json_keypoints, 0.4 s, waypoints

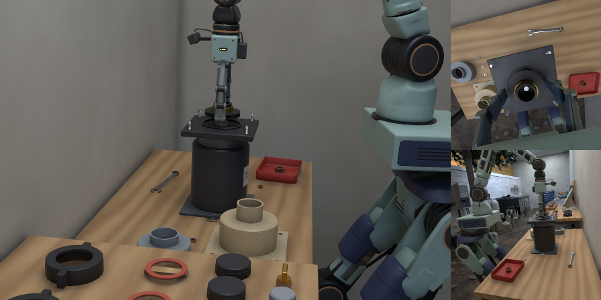R 460 -57 254, 0 0 -100, -12 -99 0, 97. Camera 507 1360 571, -4 -96 -28, -100 3 4
{"arm": {"points": [459.4, -57.1, 373.6, 466.7, 1.1, 253.7, 452.6, -115.2, 253.6]}}

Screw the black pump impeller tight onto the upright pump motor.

{"arm": {"points": [459.2, -57.6, 373.5, 419.7, -14.2, 253.6, 499.0, -100.5, 253.5]}}
